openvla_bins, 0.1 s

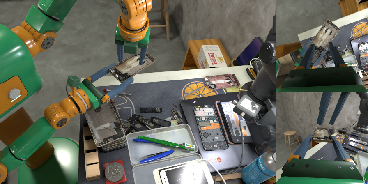R -52 -58 671, 73 -54 42, 68 61 -41, 69. L -21 -98 634, -6 35 94, 99 14 2, 50. Camera 640, 4 -60 -80

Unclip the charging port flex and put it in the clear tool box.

128 128 128 128 128 128 188 127 129 128 132 121 117 140
